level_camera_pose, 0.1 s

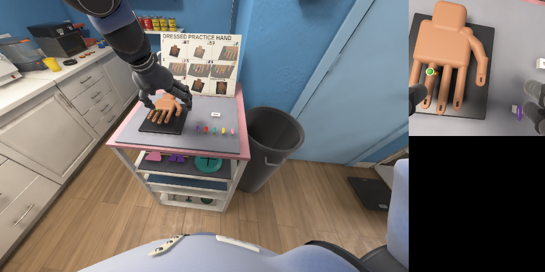R -130 302 432, 12 92 37, 99 -11 -5, 122, tips 0 -74 177, 15 69 178, -15 71 178. Camera 432, 0 74 67, 100 0 0
R467575358512592537599489495122t500500500i500500500m500500500

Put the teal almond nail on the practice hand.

R476577356500595532600503493106t500506500i500488500m500489500
